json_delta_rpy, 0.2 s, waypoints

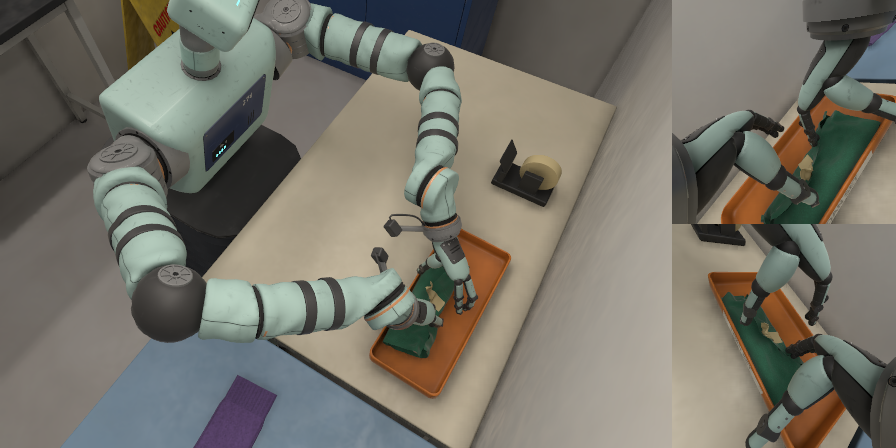R 586 -121 50, -33 11 -94, 87 42 -26, 81, tips 10 -25 96, 18 94 102, 4 96 104. L 623 -57 79, -2 -16 -99, -95 32 -3, 81, tips 13 10 103, 18 -89 104, 3 -90 105. Base. Camera 654 -457 883, -28 44 -85, 85 52 -1

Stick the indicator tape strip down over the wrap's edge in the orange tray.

{"right": {"position": {"x": -6.9, "y": 1.6, "z": 15.0}, "thumb": {"thumb_x": -0.1, "thumb_y": -0.2, "thumb_z": 0.0}, "index": {"index_x": 0.0, "index_y": 0.9, "index_z": -0.1}, "middle": {"middle_x": -0.1, "middle_y": 0.4, "middle_z": 0.0}}, "left": {"position": {"x": 18.0, "y": -0.7, "z": 10.0}, "rotation": {"roll": -0.1, "pitch": -0.2, "yaw": 0.0}, "grip": 0.84, "thumb": {"thumb_x": -0.7, "thumb_y": -11.4, "thumb_z": 1.4}, "index": {"index_x": -0.2, "index_y": 6.5, "index_z": 1.0}, "middle": {"middle_x": 0.0, "middle_y": 8.9, "middle_z": 0.0}}, "base": {"forward": 0.2, "left": -0.7, "turn_left": 0.0}}
